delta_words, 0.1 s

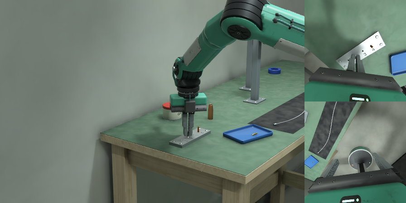R 764 288 1724, 0 100 0, 99 0 11, 110. L 106 569 1520, 0 100 0, 100 0 9, 5. Camera 599, 0 29 96, 100 1 0

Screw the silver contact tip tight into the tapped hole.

R right 0 tipaway 0 L down 1 near 1 cw 9 close 1
